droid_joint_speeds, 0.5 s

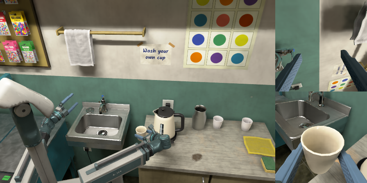R joints 70 7 7 67 -97 87, 384 -461 131, 82 42 -39, 45 -89 1, 62. L joints -7 4 47 -69 40 -17, 661 -52 279, 69 -69 23, -16 16 97, 80. Torso joints 555. Camera -656 -270 1130, 83 -14 -54, -19 -98 -3

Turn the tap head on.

[-0.55, 0.007, 0.007, 0.00, 0.13, 0.05, 0.34, -0.11, 0.024, 0.023, 0.06, -0.10, -0.07, 0.00, 0.000]
